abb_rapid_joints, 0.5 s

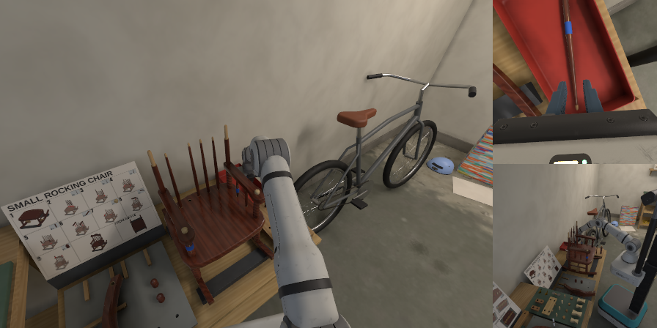R joints 3 69 63 2 34 -6, 800 -38 110, 24 1 -97, 3 -100 0, 25. Torso joints 485. Base. Camera 7 133 907, 75 -16 -64, -20 -98 0
MoveAbsJ [3.3,68.6,63.4,2.3,34.0,-6.5], vmax, fine, tool0;
g_MoveTo 24.6;
Set_torso [485.0];
Set_base [0.0,0.0,0.0];

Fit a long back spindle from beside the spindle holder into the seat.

MoveAbsJ [5.6,55.0,71.0,1.0,45.4,-4.4], vmax, fine, tool0;
Set_base [-0.1,0.0,0.0];
